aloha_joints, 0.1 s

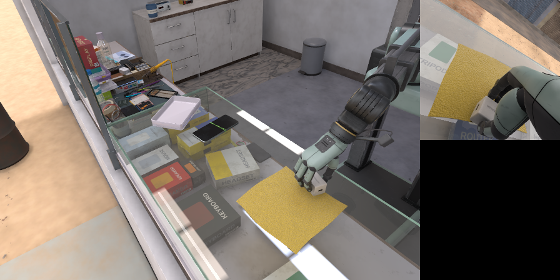R joints -15 93 87 87 -20 -62 34, 714 135 26, 0 0 -100, 97 -25 0, 31, tips 16 23 124, 21 69 125, 4 70 125, -12 69 122. Torso joints 605. Camera 1183 425 591, -39 -68 -62, -83 55 -9
[-0.262, 1.630, 0.087, 0.087, -0.349, -1.077, 0.598, 0.32, 0.016, 0.023, 0.124, 0.021, 0.069, 0.125, 0.004, 0.070, 0.125, -0.012, 0.069, 0.122, 0.605]

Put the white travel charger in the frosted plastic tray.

[-0.262, 1.637, 0.087, 0.087, -0.347, -1.084, 0.594, 0.17, 0.017, 0.041, 0.120, 0.021, 0.059, 0.123, 0.004, 0.065, 0.124, -0.012, 0.067, 0.121, 0.605]
